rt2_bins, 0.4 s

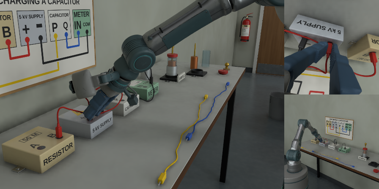R 615 480 922, 59 24 -77, -31 95 6, 11. Base. Camera -41 943 1237, 66 -69 -31, -72 -69 1

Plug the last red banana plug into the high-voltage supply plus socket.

0 127 128 130 128 128 128 255 128 128 128
